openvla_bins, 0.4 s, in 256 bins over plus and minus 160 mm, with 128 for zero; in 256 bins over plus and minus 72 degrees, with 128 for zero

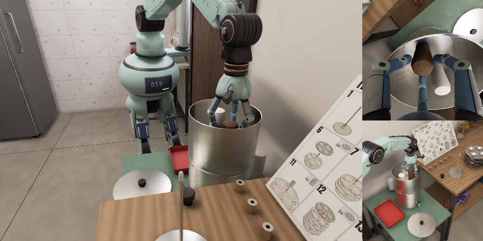R 140 13 619, 1 89 46, -61 -36 71, 52, tips 0 -34 147, 29 17 146, -29 17 146. Base. Camera 1179, 0 -89 -46

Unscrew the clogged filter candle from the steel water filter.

128 129 128 128 128 128 28 128 145 122 109 117 120 146 117 120 128 128 128
